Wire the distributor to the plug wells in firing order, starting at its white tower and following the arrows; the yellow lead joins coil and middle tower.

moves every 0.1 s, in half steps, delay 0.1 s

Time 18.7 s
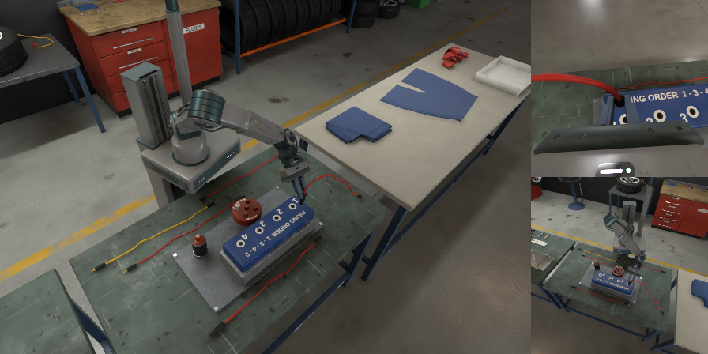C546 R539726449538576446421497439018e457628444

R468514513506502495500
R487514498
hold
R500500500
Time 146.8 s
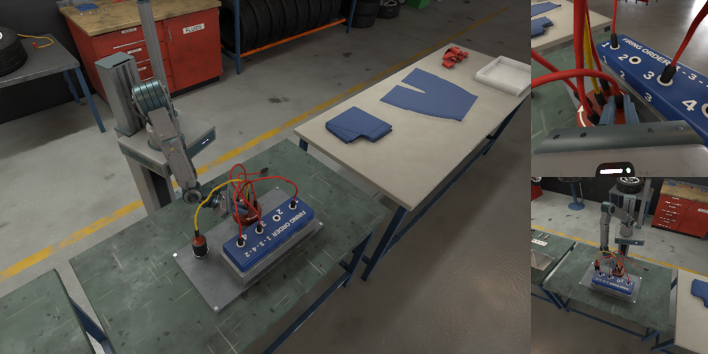C546 R488745442583555510512500401014e416631458

R500514500501500507500
R501506499
R501500499501502504500
R501498499
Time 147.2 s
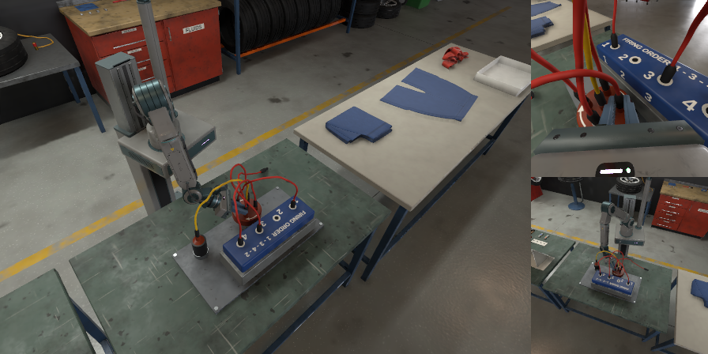C546 R488745442582556510512500401014e416631459

R500496500
hold
hold
R500496500500500500510
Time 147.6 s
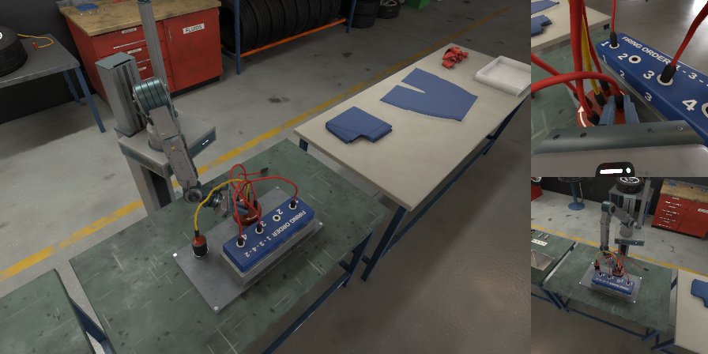C546 R488745442581557510511501401014e416630459

hold
hold
hold
R494498500
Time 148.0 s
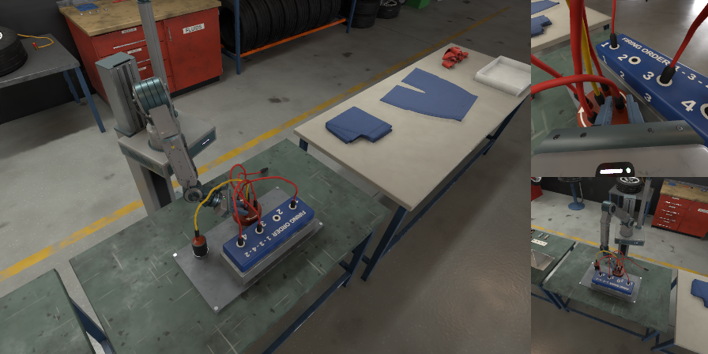C546 R488745442581557510511501401024e416630460

R480490499
R465480496
R449468494
R439454498500502500500
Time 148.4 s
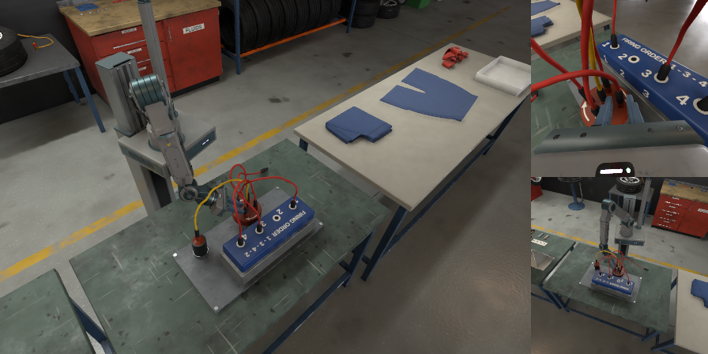C546 R482741442581557510511501401024e412626462

R432442507501508504500
R442444504501516507512
R460456488497526508500
R476472470495534510500
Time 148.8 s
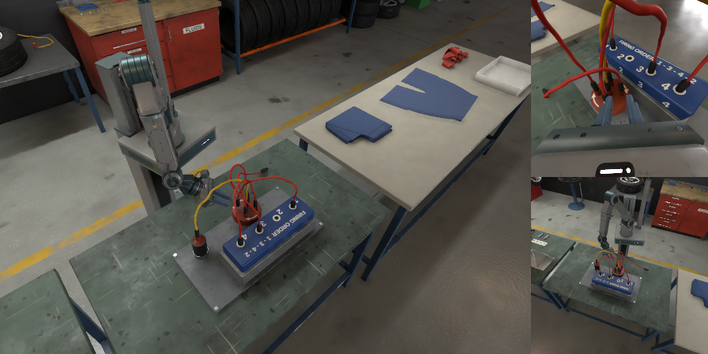C546 R470730441580560500500500400036e405614473

R481482463495538512500
R479486465495538512500
R475490466497536511500
R471494470499536511500
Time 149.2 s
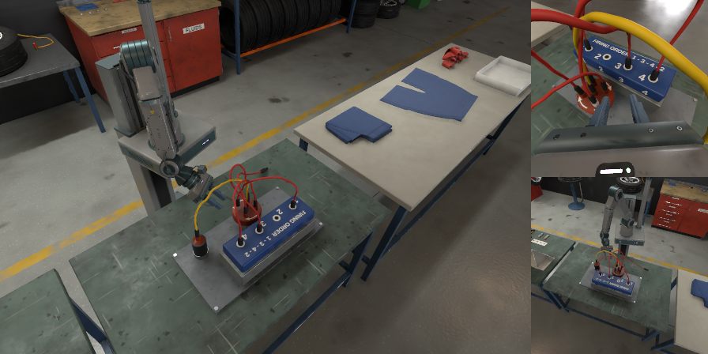C546 R465727434571566478474496404036e405609482

R470494473501538513500
R469494480502538511500
R467496487505536512500
R465500491508536512500
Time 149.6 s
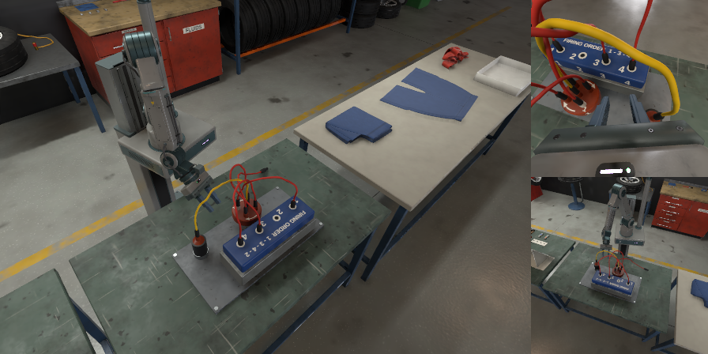C546 R459726429557572462449495414036e407605488

R465500496509536510500
R467502505511536509500
R468502512514536509500
R472502522516534509500
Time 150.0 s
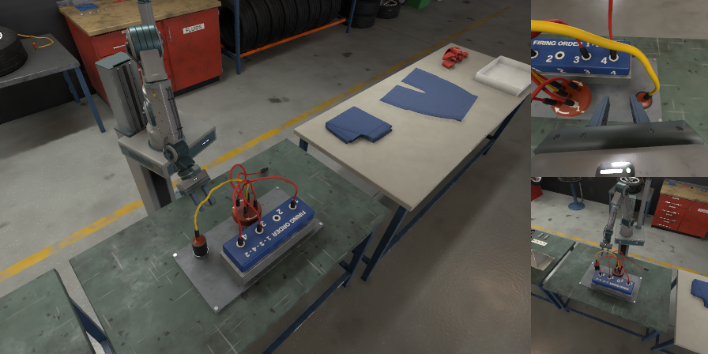C546 R452726430541579455429497430036e408603495

R476502530519534507500
R482504537522532504500
R490504543524530503500
R498504549525528502500
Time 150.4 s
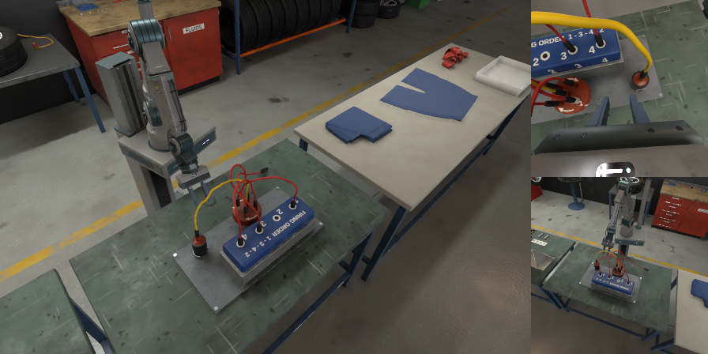C546 R448727437528587460415504448036e407600501

R508502557527526497500
R518500562529526496500
R526500565530524495500
R538500570533520492500
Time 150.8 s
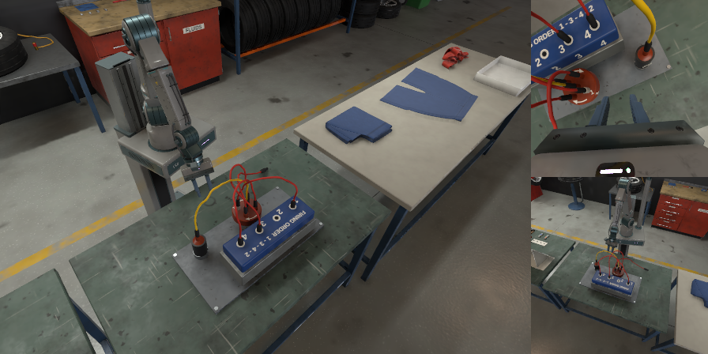C546 R451727450523594474407514467036e403599502

R544498573535518491500
R551494572535516488500
R558492574535514488500
R564492575535512488500
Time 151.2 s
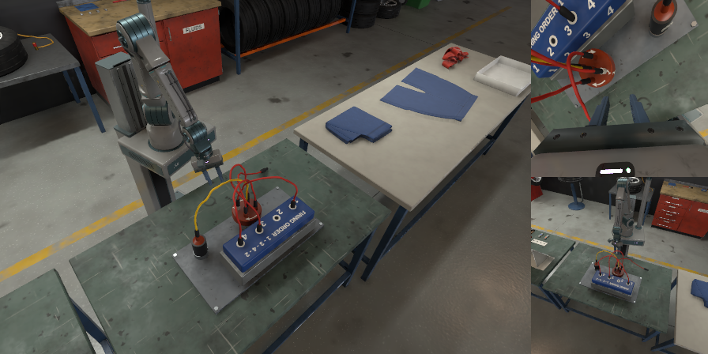C546 R461725466528596494405527484036e400600500

R568490576535512485500
R572486575535512485500
R575484575535510485500
R579488577536508487500
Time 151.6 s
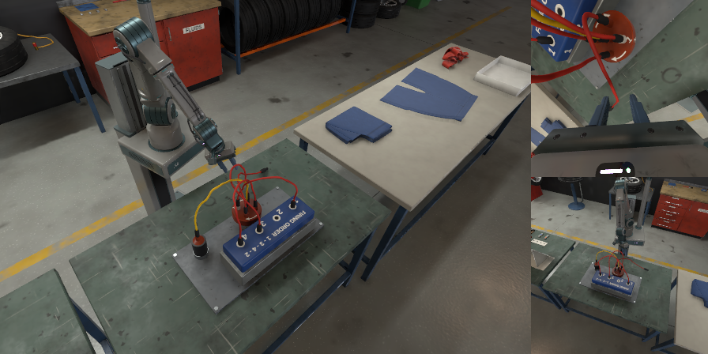C546 R475723482538591515407538500036e400602494

R580492578536508489500
R575502572531510496500
R567516563527514506500
R554528549520518514500
